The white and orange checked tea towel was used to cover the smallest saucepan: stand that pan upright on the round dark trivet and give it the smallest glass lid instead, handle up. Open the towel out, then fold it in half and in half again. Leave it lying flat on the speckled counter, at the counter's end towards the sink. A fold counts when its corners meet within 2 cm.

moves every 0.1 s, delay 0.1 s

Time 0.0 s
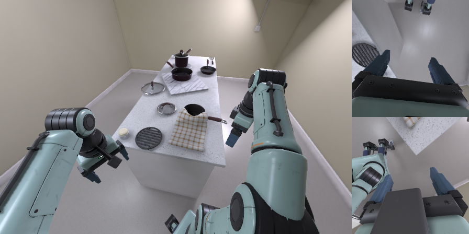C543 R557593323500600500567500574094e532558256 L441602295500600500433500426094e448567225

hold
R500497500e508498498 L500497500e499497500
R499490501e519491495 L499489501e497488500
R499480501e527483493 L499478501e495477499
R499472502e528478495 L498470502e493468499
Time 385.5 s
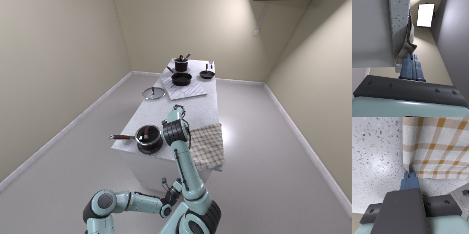C543 R491676388482598488553499415003e497591326 L518674325562487578497401486003e425633272

R497500510 L496506510494498501500
L498508505497499500507
L499508502
L500506500500500500520
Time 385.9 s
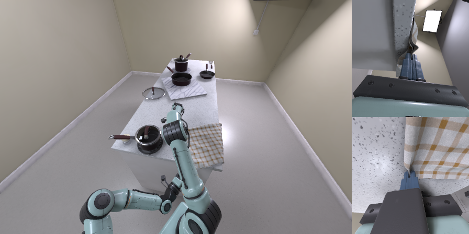C543 R490676391482598488553499415003e497593327 L517676329560494580498400493010e426632272

L500505500
L500505500500500500518
L500505500
R499500501 L500505500500500500509
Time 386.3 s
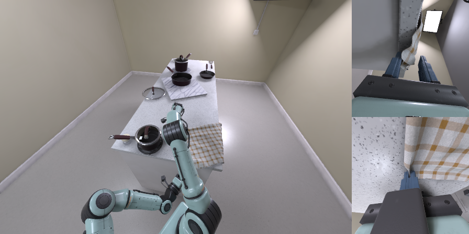C543 R490676391482598488553499415003e497593327 L517678329560494580498400493046e426633273

L499504500
L500504500
R500500500
hold
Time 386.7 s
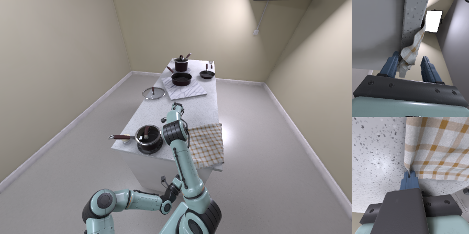C543 R490676391482598488553499415003e497593328 L517679329560494580498400493055e426634273

L500500500
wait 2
L498500497502501500500
L496501493504501499500
L493502489506502499500
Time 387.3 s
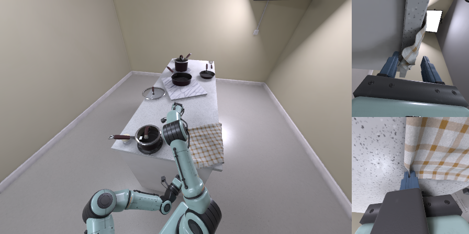C543 R490676391482598488553499415003e497593328 L517680328561492579498400491055e425635273

L492502486508503499500
L492504488512503498500
L494507490516503497500
L495511493519502497500
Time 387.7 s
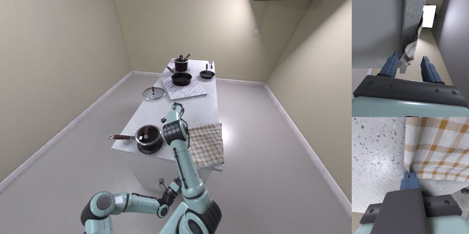C543 R490676391482598488553499415003e497593328 L514681324563481576496402479055e423641272

L496513494520502497500
L497514494521502497500
L497515495521503496500
L499515496522503496500
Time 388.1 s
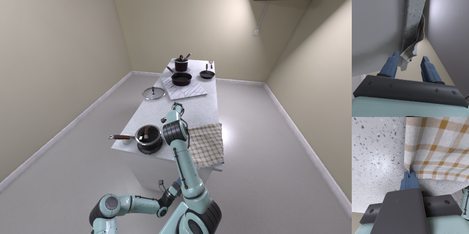C543 R490676391482598488553499415003e497593328 L513685322563464568492409459055e425650272

L499515498522502496500
L502515501522501496500
L503516504520500496500
L504513504516500497500
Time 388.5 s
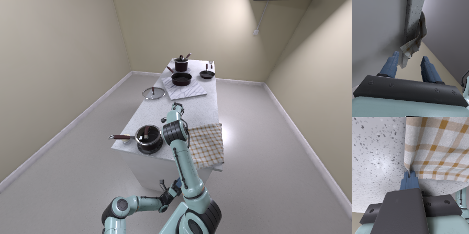C543 R490676391482598488553499415003e497593328 L513691322562442553486425435055e434666272

L503510503512500498500
hold
L500502501503500499500
hold
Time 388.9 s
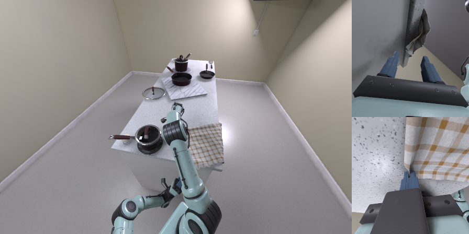C543 R490676391482598488553499415003e497593328 L514693323561436546484433427055e439671272

hold
hold
L501499501502499499504
L503497502504499499512
L506493504507499497500
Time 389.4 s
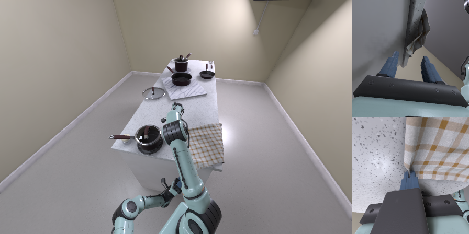C543 R490676391482598488553499415003e497593328 L514693323560435546484434427067e440672272

L508491505509499496503
L507491505508499496500
L505493504507498497500
hold
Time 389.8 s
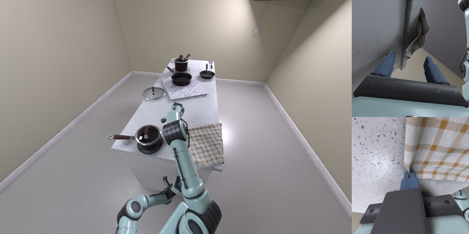C543 R490676391482598488553499415003e497593327 L516690324557428540483442421070e445675272

hold
hold
L498502497498501501495
L494504494496501502485
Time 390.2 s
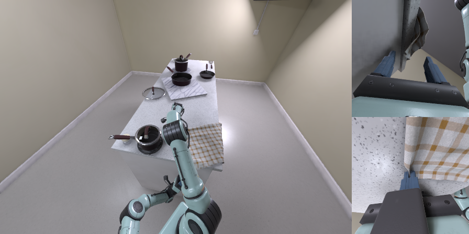C543 R490676391482598488553499415003e497593328 L517690325556427539483444419068e446675272

L489506489493501503500
L485507487490501503494
L484505487487500503500
L484501490485498502497
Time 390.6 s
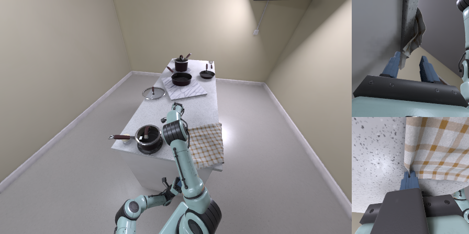C543 R490676391482598488553499415003e497593328 L513692321559432544484436425049e438671271

L485495493483495500500
L486491496481492499500
L487488498481491498500
L487487498480491498495
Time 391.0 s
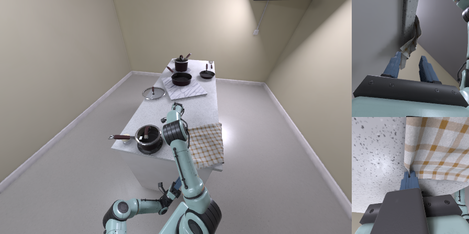C543 R490676391482598488553499415003e497593328 L508690319556444561489422438046e428665269

L487487498481491497500
L488488498481492497500
L490490499485493498500
L492493499489495499500
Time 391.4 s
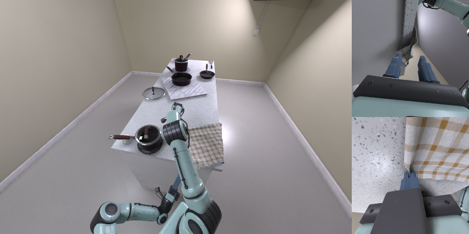C543 R490676391482598488553499415003e497593328 L504686318548456576491411454041e422661267

L496496499494497500500
L498498500
hold
hold
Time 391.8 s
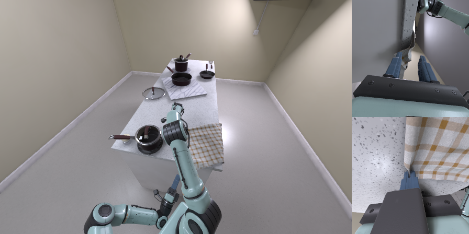C543 R490676391482598488553499415003e497593328 L502684318544464582493407463041e419658266

hold
L502498504500500499497
L504497508
L507495512
L508494515
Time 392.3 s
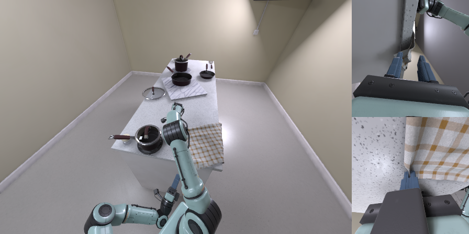C543 R490676391482598488553499415003e497593328 L503684320544464582492407463038e420658267

L509494517
L509494517500500501496
L508494515
L507495513
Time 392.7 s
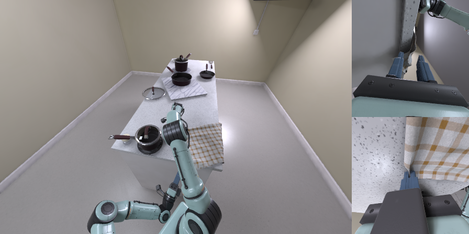C543 R490676391482598488553499415003e497593328 L506682325544464582492407463034e422656269

hold
L502498504
hold
L500500500500500500489
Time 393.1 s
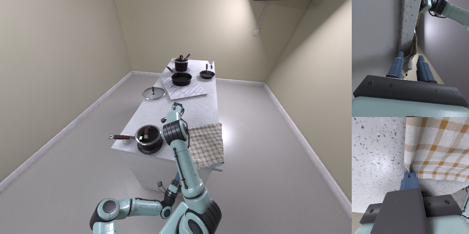C543 R490676391482598488553499415003e497593328 L507680328544464582493407463034e423656269

L500500500
hold
hold
L500500500500500500489
